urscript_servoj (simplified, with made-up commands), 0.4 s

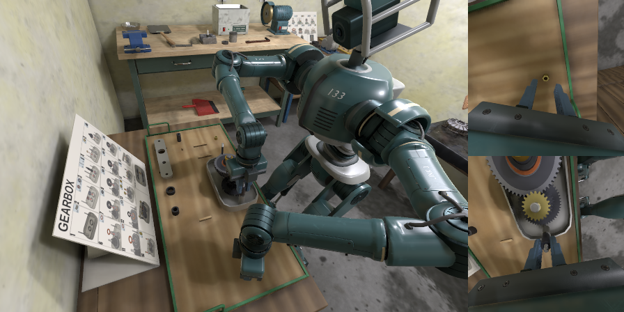R joints 98 -2 -102 88 -81 78 -3, 391 91 109, 0 0 -100, -100 0 0, 17. L joints 106 56 -121 99 -84 71 13, 466 309 74, 0 0 -100, 45 89 0, 34. Torso joints 361. Base. Camera 622 505 676, -31 -67 -68, -93 36 7
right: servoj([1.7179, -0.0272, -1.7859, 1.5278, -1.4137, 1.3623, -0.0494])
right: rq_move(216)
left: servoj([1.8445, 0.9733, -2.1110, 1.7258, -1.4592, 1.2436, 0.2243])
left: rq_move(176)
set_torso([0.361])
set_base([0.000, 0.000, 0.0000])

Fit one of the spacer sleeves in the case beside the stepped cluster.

right: servoj([1.7059, -0.0292, -1.7910, 1.5194, -1.4152, 1.3572, -0.0558])
right: rq_move(192)
set_base([0.000, 0.000, -0.0001])
